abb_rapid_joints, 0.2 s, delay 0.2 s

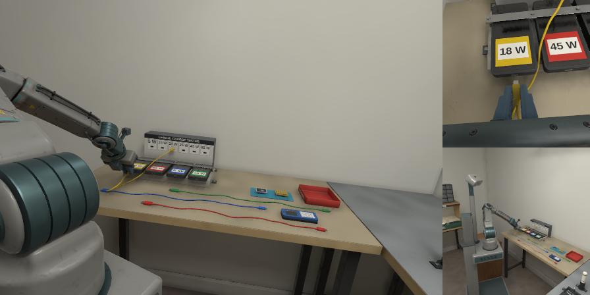R joints -90 61 -67 119 119 32 -72, 530 326 54, 61 21 -76, 32 -95 -1, 11. Torso joints 479. Base. Camera -110 -335 401, 89 38 -25, 41 -91 9
MoveAbsJ [-89.8,60.5,-66.7,119.4,119.3,32.0,-71.8], vmax, fine, tool0;
g_MoveTo 11.3;
Set_torso [479.4];
Set_base [0.0,0.0,0.0];

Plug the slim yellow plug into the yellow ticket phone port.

MoveAbsJ [-89.2,60.5,-66.4,118.4,118.5,31.7,-71.2], vmax, fine, tool0;
g_MoveTo 0.0;
Set_base [0.1,0.0,0.0];
